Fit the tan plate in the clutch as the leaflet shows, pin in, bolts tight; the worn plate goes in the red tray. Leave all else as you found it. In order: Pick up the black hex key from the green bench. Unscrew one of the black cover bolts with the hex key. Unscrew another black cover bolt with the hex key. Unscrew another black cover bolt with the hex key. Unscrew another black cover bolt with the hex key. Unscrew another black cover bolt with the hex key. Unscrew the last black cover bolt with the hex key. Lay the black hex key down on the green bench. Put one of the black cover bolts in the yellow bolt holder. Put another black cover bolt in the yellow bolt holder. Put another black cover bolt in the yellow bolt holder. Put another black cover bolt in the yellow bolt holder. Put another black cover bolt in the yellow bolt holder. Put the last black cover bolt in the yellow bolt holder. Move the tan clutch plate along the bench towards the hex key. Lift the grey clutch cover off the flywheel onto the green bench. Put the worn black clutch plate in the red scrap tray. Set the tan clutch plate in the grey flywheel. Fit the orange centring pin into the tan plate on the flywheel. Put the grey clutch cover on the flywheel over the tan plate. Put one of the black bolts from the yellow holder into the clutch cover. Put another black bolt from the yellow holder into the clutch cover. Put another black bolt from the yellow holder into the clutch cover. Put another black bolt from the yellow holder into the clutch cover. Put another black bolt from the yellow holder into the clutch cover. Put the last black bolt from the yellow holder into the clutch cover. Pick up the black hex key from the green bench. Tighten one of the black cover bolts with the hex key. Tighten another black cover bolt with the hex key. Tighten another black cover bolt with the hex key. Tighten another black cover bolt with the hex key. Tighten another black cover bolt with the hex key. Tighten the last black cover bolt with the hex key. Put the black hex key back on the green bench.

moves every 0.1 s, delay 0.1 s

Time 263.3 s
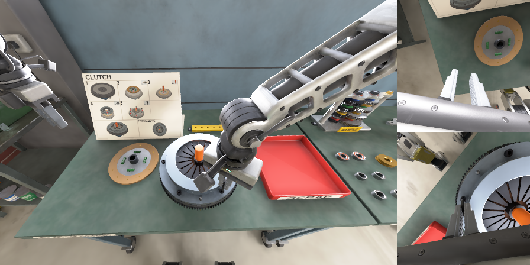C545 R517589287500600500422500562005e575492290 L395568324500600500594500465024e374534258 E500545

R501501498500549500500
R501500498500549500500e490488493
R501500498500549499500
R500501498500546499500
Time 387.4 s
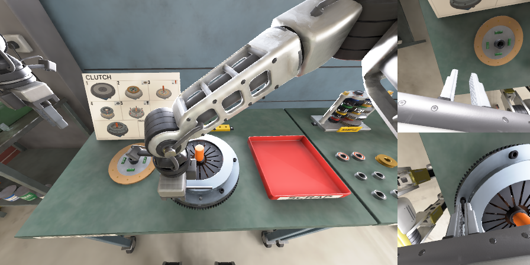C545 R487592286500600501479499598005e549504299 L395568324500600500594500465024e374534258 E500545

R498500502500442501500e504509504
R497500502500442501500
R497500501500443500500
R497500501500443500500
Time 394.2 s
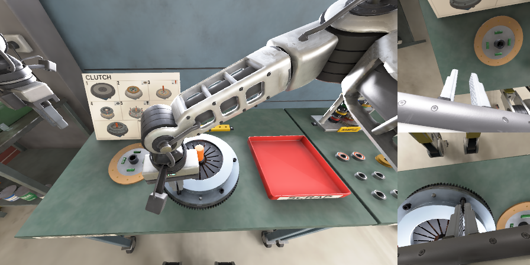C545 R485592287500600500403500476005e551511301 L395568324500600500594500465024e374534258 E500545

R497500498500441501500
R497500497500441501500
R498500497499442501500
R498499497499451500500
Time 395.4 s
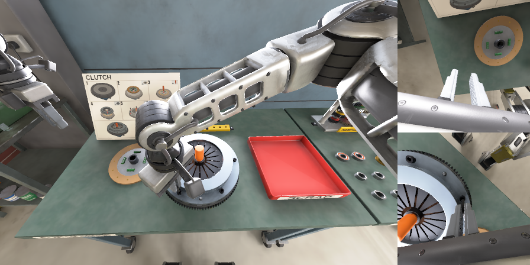C545 R484590286500600500433500426005e551513302 L395568324500600500594500465024e374534258 E500545

R503500502500558500500e500490497
R503501501500559500500
R503500500500559500500
R503500499500558500500e499489496
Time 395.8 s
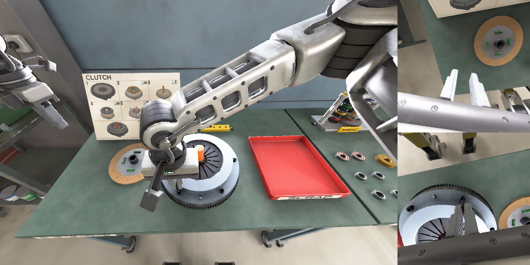C545 R486590287500600500401500516005e551508301 L395568324500600500594500465024e374534258 E500545

R503500499500558500500
R503501498500558500500
R502500498500559500500e495487494
R501500497500559499500
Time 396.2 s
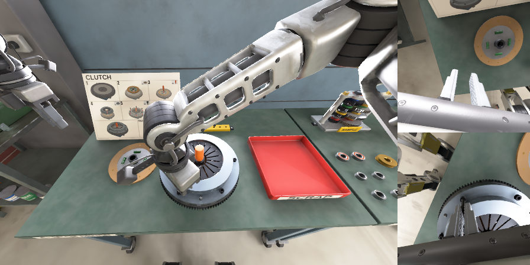C545 R487590286500600500450500587005e550503298 L395568323500600500594500465024e374534258 E500545

R501500497500558499500
R501500497500558500500
R500500497500559500500e491484491
R499501497500559500500
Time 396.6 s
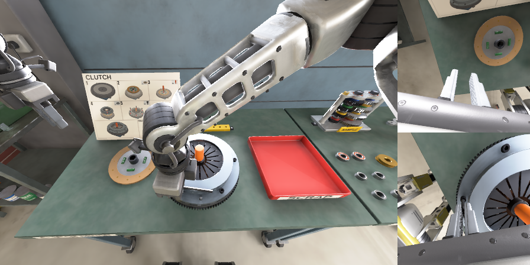C545 R487590284500600500535500594005e547497295 L395568324500600500594500465024e374534258 E500545

R498501498501558500500
R498500498500558499500
R497500498500559500500
R497500499500559500500
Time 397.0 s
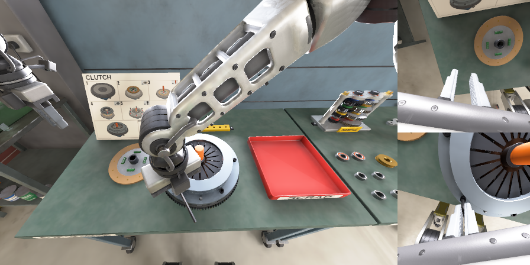C545 R486590284500600500595500532005e542490291 L395568324500600500594500465024e374534258 E500545

R497500500500558499500e484483483
R497500501500558499500
R497500501501558500500e488490488
R498500501500543500500
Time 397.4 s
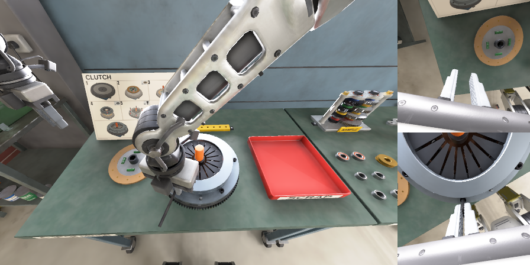C545 R485590284500600500585500447005e535484284 L395568324500600500594500465024e375534258 E500545

R500500501500519500500
R500500500500504500500
hold
hold
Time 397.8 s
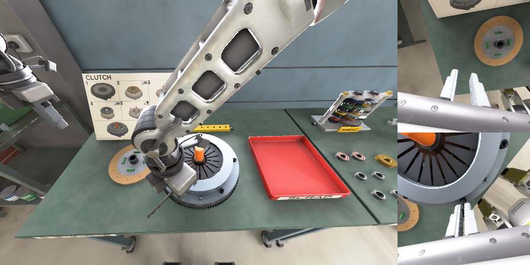C545 R484590284500600500575500434005e534484283 L395568324500600500594500465024e374534258 E500545

R500501500500499500500
R500503500500497500500
R500504500500495500500
R500503500500494500500
R501502499500481500500
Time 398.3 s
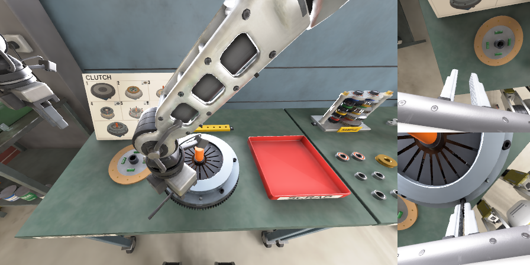C545 R484592284500600500578500438005e534485284 L395568324500600500594500465024e374534258 E500545

R502500499500460501500
R503500499499446501500
R503500499499443500500
R503500500500442500500
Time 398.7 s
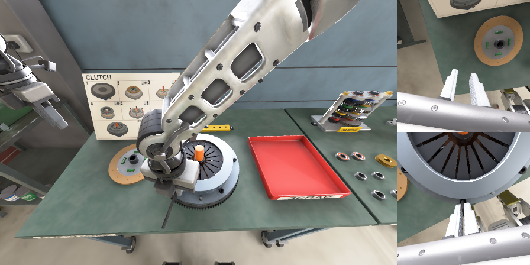C545 R485592284500600500600500495005e540490290 L395568324500600500594500465024e374534258 E500545

R503500501500442500500
R502500501499442500500
R502500502499442500500
R501500502500443500500
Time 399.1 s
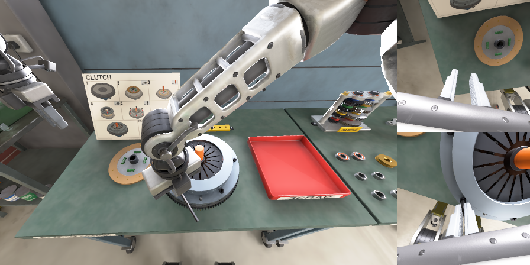C545 R487592284501600500568500574005e546497296 L395568324500600500594500465024e374534258 E500545

R501500502500443501500
R500500503499442501500
R499500503499442500500e506511505
R498500503500442500500
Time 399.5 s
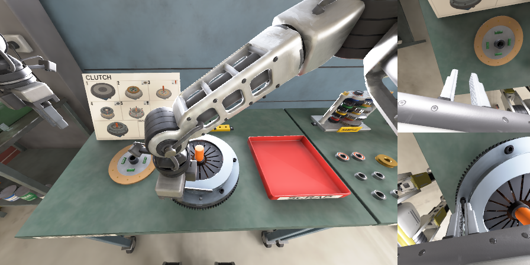C545 R487592285500600500498500600005e549502298 L395568324500600500594500465024e374534258 E500545

R498500502500442500500
R497500502500442501500
R497500501499442501500e503509504
R496500501499442501500
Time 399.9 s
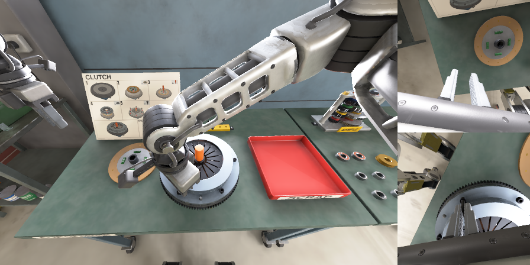C545 R486592286500600500416500554005e551508301 L395568324500600500594500465024e374534258 E500545

R496500500500442501500
R496500499500442501500
R496500499500442500500
R496500498500442500500e498505501
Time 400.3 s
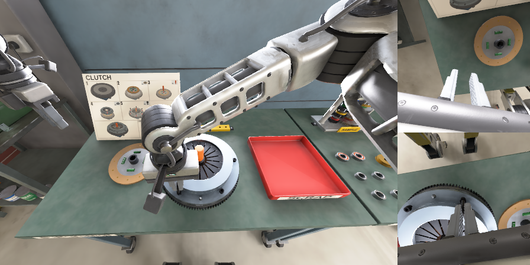C545 R485592287500600500405500470005e551513302 L395568324500600500594500465024e374534258 E500545

R497499498499442501500
R497499497499442501500
R498499497500443501500
R498498497500458500500
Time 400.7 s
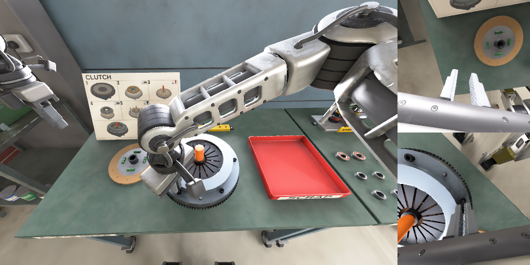C545 R484591286500600500462500407005e551515303 L395568323500600500594500465024e374534258 E500545

R499496499500482500500
R499494499
R499494500500505501500
R501497501500525500500e500492498
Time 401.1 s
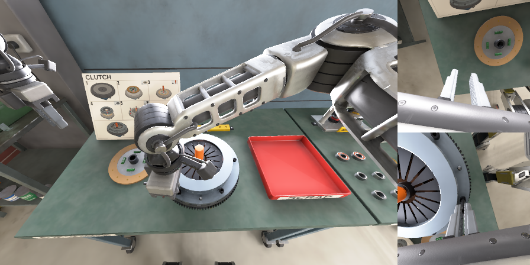C545 R484590285500600500488500401005e551515303 L395568324500600500594500465024e374534258 E500545

R501499503500546500500
R502500503500556500500
R502500502500558500500
R503500502500558500500e500490497
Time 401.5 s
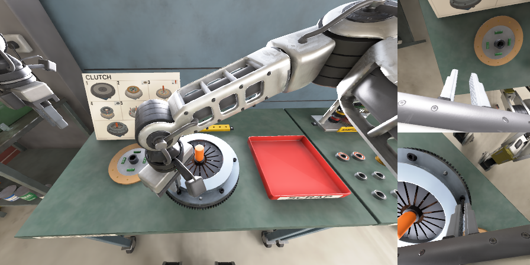C545 R484589286500600500427500431005e551512302 L395568324500600500594500465024e374534258 E500545

R503501501500558500500
R503501500500559500500
R503500500500559500500e498489496
R503500500500558500500
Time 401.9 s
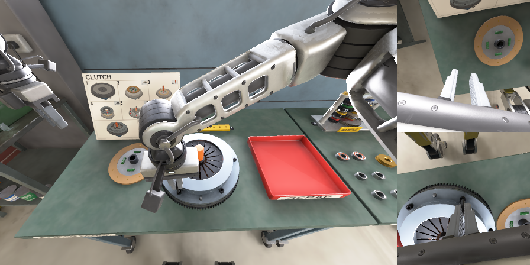C545 R486590287500600500401500513005e551507300 L395568324500600500594500465024e374534258 E500545

R503500499500558500500
R503500498500559500500
R502500497500559500500e495486494
R501500497500558500500
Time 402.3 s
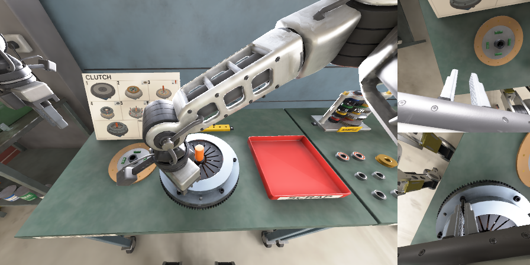C545 R487590286500600500438500578005e551504299 L395568324500600500594500465024e374534258 E500545

R501500497500558500500
R500501497500559500500e491484491
R499501497500559499500
R499500497500558499500
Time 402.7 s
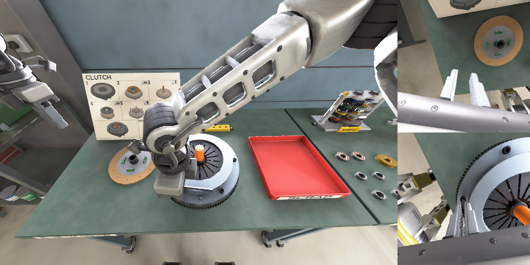C545 R487590285500600500532500595005e546495295 L395568323500600500594500465024e374534258 E500545

R498500498500558500500
R498500499500558500500
R497500499500559500500
R497500499501559500500
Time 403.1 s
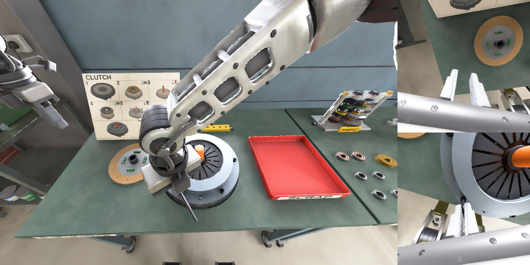C545 R486590284500600500593500536005e541489290 L395568324500600500594500465024e374534258 E500545

R497500500501558499500e482483482
R497500501500558500500
R497500502500556500500e490492490
R499500501500536500500
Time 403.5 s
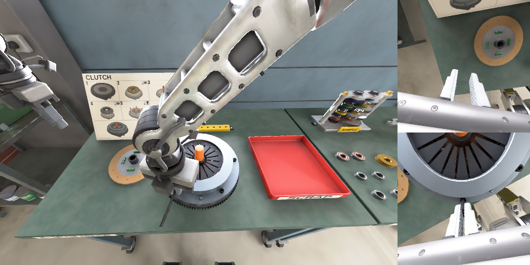C545 R485590284500600500587500450005e535483283 L395568324500600500594500465024e374534258 E500545

R500501500500513500500
hold
hold
hold
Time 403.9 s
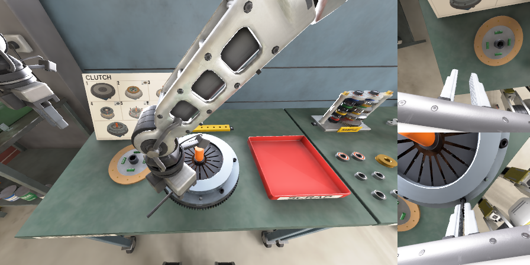C545 R484590284500600500574500433005e534483283 L395568324500600500594500465024e374535258 E500545

R500501500500498500500
R500502500500496500500
R500503500500495500500
R500503500500493500500
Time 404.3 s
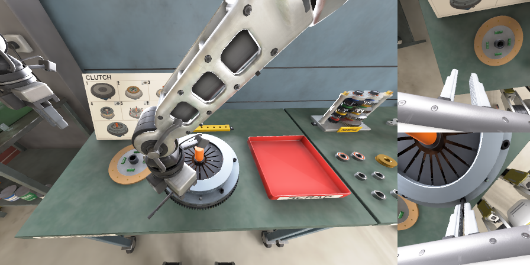C545 R484591284500600500577500436005e534484283 L395568324500600500594500465024e374534258 E500545

R501502499500476500500
R502500499499458500500
R503500499499449500500
R503500500499447501500
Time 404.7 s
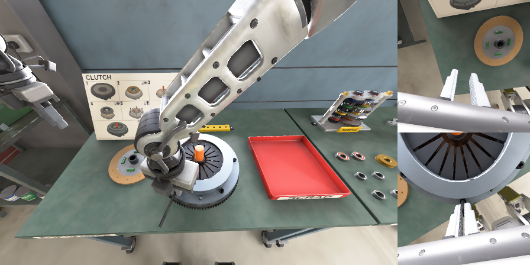C545 R485592284501600500599499485005e538488288 L395568323500600500594500465024e374534258 E500545

R503500500500447501500
R503500501500448500500
R502500501500447500500
R502500502500447500500
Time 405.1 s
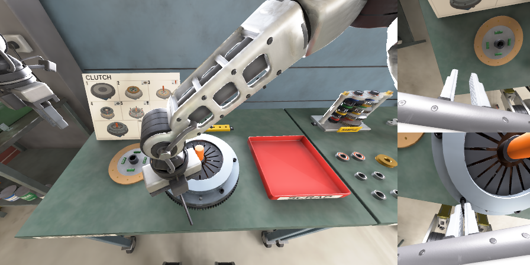C545 R487592284500600500579500561005e544495294 L395568324500600500594500465024e374534258 E500545

R501500502500447500500
R501500502499447500500
R500500502499447500500
R500500502500447501500e506510505
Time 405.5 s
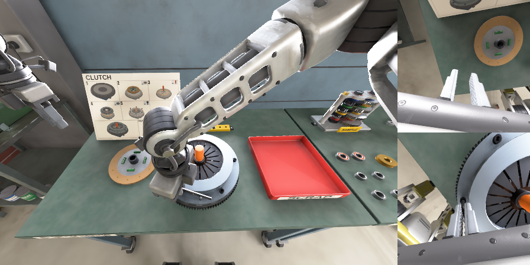C545 R487592285501600500521500598005e547499297 L395568324500600500594500465024e374534258 E500545

R499500502500447501500
R499499502500450500500
R499498501499468500500
R499495500
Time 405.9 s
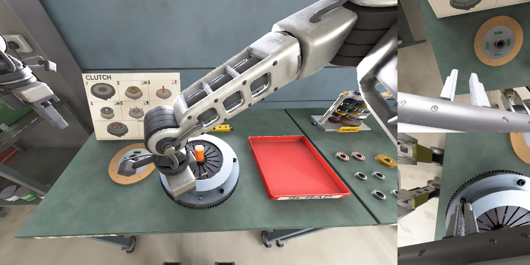C545 R487591286500600500447500585005e550505299 L395568323500600500594500465024e374534258 E500545

R500494500500501500500
R500495499500510500500
R501498498500530500500
R501500498500549500500e495487494
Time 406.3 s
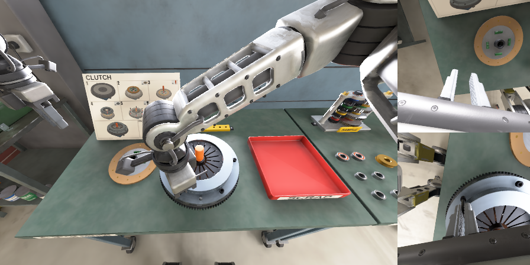C545 R487589286500600500466500594005e550503299 L395568324500600500594500465024e374534258 E500545

R500501497500556500500
R499500497500557500500
R500501497500557499500
R499501497500557499500e488484490
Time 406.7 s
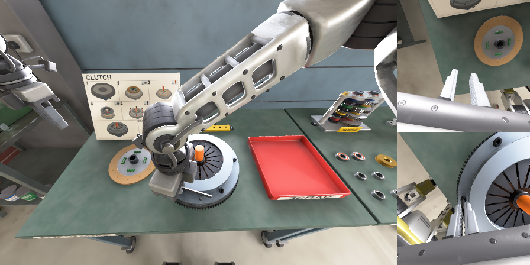C545 R487590285500600500539500592005e548498296 L395568324500600500594500465024e374534258 E500545

R498501498500557500500
R497500499501557500500
R498500499500557499500
R498501499500550500500
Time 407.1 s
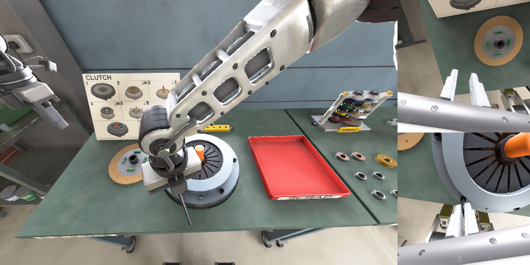C545 R486590284500600500598500520005e542490291 L395568324500600500594500465024e374535258 E500545

R498501500500529500500
hold
R500499500500501500500
hold
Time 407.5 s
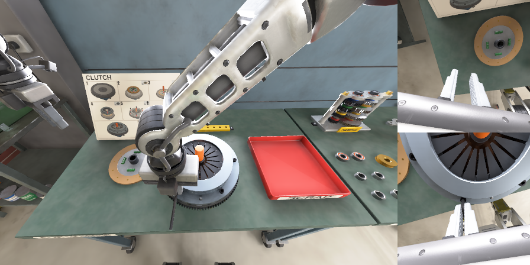C545 R485590284500600500600500495005e540488289 L395568324500600500594500465024e374535258 E500545

R500500500
R500501500500499500500
R500502500500497500500
R500503500500496500500
R501503500500495500500
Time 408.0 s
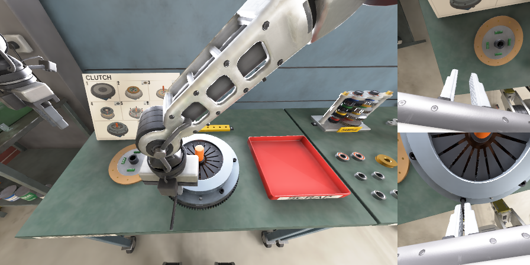C545 R485591284500600500600500498005e540489289 L395568324500600500594500465024e374535258 E500545

R501503500500488500500
R502502500500468500500
R502501501500449500500
R503501502499442500500
